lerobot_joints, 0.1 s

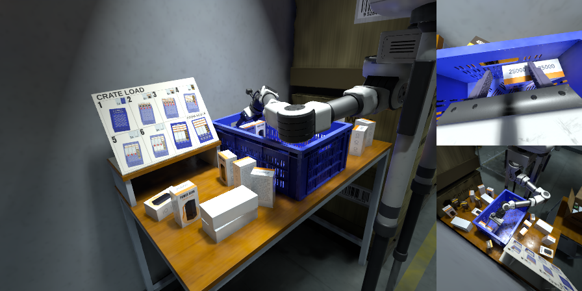R joints -84 85 91 126 127 53 -57, 770 120 984, 75 -10 -66, 2 -99 16, 76. Torso joints 674. Base. Camera -55 861 1327, 76 -53 -39, -60 -80 -9
{"j1.pos": -84.4, "j2.pos": 85.3, "j3.pos": 91.5, "j4.pos": 125.9, "j5.pos": 126.9, "j6.pos": 52.8, "j7.pos": -57.5, "grip.pos": 69, "t1.pos": 673.6, "forward.pos": 0.0, "left.pos": 0.0, "turn_left.pos": 0.0}

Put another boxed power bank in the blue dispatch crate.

{"j1.pos": -84.6, "j2.pos": 90.4, "j3.pos": 85.4, "j4.pos": 126.1, "j5.pos": 118.6, "j6.pos": 54.4, "j7.pos": -56.3, "grip.pos": 69, "t1.pos": 672.5, "forward.pos": -0.1, "left.pos": 0.0, "turn_left.pos": 0.0}
